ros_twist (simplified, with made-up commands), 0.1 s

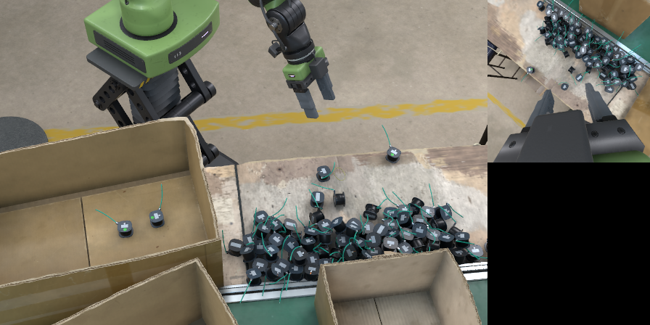R 563 2 1062, 46 3 -89, 5 -100 0, 60. Camera 1098 -913 2148, -40 48 -78, 77 63 0

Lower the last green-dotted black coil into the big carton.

twist: {linear: {x: 0.123, y: 0.196, z: -0.016}, angular: {x: -0.04, y: -0.15, z: 0.15}}
gripper: {position: 0.060}
